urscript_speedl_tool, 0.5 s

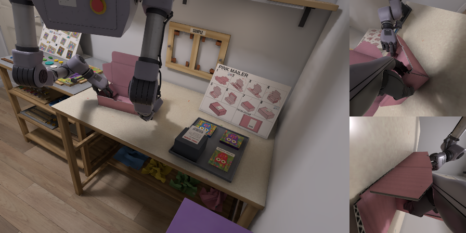R -115 641 1050, 14 52 84, -98 -3 19, 0, tips 11 39 123, 21 50 125, 5 51 125, -12 43 56, -28 40 51. L -348 634 1068, 5 94 34, -97 -3 24, 38, tips 16 -36 125, 24 -89 126, 5 -89 125, -11 -39 63, -27 -37 59. Base. Camera 676, 7 56 82, 99 -12 0

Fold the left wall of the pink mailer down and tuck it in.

speedl(in_tool([-0.007, 0.000, -0.004, 0.00, 0.00, 0.00]), a=5) # right
rq_move(255) # right
set_thumb([0.000, 0.000, 0.000]) # right
set_index([0.000, 0.000, 0.000]) # right
set_middle([0.000, 0.000, 0.000]) # right
set_ring([0.000, 0.000, 0.000]) # right
set_little([0.000, 0.000, 0.000]) # right
speedl(in_tool([0.001, -0.005, 0.004, 0.26, -0.06, -0.09]), a=5) # left
rq_move(195) # left
set_thumb([0.002, -0.023, -0.009]) # left
set_index([-0.001, 0.010, -0.001]) # left
set_middle([0.000, 0.013, -0.002]) # left
set_ring([0.000, -0.001, -0.002]) # left
set_little([0.000, 0.000, 0.000]) # left
set_base([0.000, 0.000, 0.000])
